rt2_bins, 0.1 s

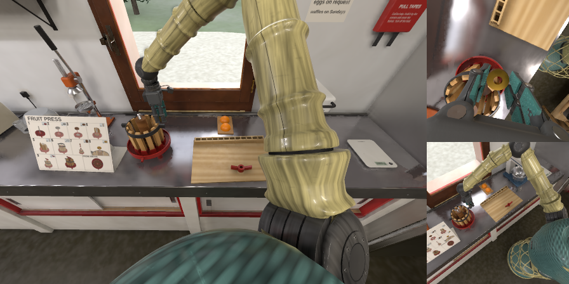R 786 -279 272, -1 -1 -100, -84 54 0, 41. Base. Head -40 45. Camera 113 -53 754, 54 -45 -71, -64 -77 0

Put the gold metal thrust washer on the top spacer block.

0 145 140 134 128 128 128 183 128 128 128 128 128
